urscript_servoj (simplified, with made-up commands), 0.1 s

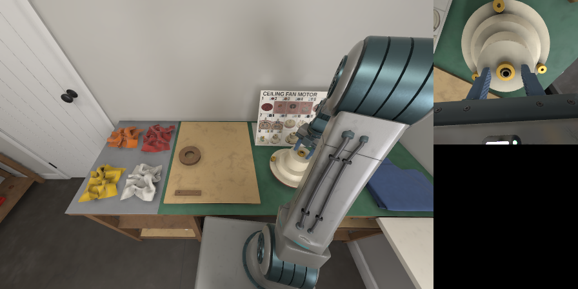R joints 6 18 -19 118 8 46 17, 450 -165 169, 0 0 -100, -73 -68 0, 48. Torso joints 530. Base. Camera 0 158 716, 64 7 -77, 10 -99 0
servoj([0.1080, 0.3136, -0.3392, 2.0531, 0.1422, 0.7960, 0.2893])
rq_move(144)
set_torso([0.530])
set_base([0.000, 0.000, 0.0000])

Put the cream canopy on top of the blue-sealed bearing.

servoj([0.1083, 0.3074, -0.3411, 2.0480, 0.1389, 0.8066, 0.2900])
set_base([0.000, 0.000, -0.0001])
